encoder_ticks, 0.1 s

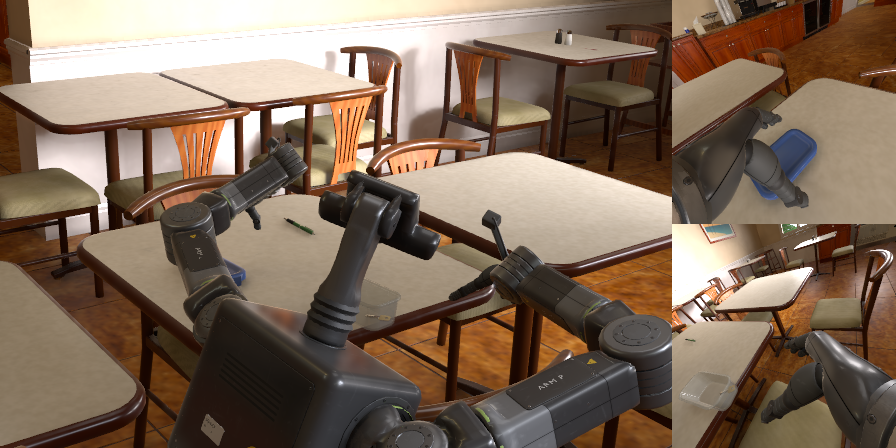R joints 131 16 -95 95 -112 37 -68, 601 173 872, -9 79 -60, 100 9 -3, 96, tips 15 -12 123, 21 106 124, 4 106 125, -13 107 122, -28 104 102. L joints -32 104 67 61 43 -114 128, 427 778 839, 11 40 -91, 89 -44 -9, 96, tips 15 20 119, 21 -112 121, 4 -114 121, -12 -115 117, -28 -112 97. Torso joints 51. Camera -527 -943 1559, 55 76 -34, 81 -58 2
3541,2232,969,3131,779,2471,1275,96,15,-12,123,21,106,124,4,106,125,-13,107,122,-28,104,102,1681,3236,2809,2737,2539,756,3508,96,15,20,119,21,-112,121,4,-114,121,-12,-115,117,-28,-112,97,51

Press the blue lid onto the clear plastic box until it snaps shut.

3527,2204,965,3123,729,2475,1311,96,15,-12,123,21,106,124,4,106,125,-13,107,122,-28,104,102,1676,3277,2765,2638,2592,728,3558,96,15,20,119,21,-116,119,4,-115,121,-12,-115,117,-28,-112,97,52
